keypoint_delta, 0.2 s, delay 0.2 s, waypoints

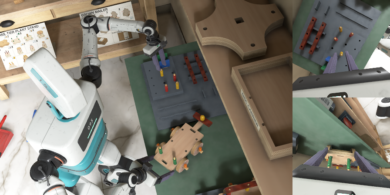R -115 1526 688, 49 70 53, -74 0 67, 110. L -99 1464 1236, 13 98 -12, -68 0 -74, 35. Base. Camera 1587, -10 81 57, 99 12 0

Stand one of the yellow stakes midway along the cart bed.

R499501499494498508509498495 L500507500501501503501501503 B500500500
